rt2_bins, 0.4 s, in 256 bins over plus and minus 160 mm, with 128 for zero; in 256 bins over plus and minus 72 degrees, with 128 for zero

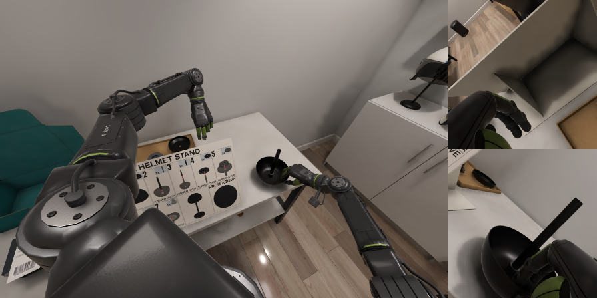R 571 69 49, 9 35 -93, 25 90 37, 0, tips 14 38 124, 23 50 124, 6 52 125, -10 43 56, -22 41 51. L 454 458 207, 8 10 -99, 54 83 13, 30, tips 15 -24 124, 23 -69 125, 6 -69 125, -10 -40 66, -21 -39 60. Base. Head 37 46. Camera 89 51 674, 55 41 -73, 60 -80 0

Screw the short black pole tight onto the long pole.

0 128 128 128 128 128 128 254 128 129 128 128 128 128 128 128 129 128 128 128 128 128 128 76 174 95 129 128 129 176 128 128 128 128 128 128 128 128 128 128 128 128 128 128 128 128 128 128 128 128
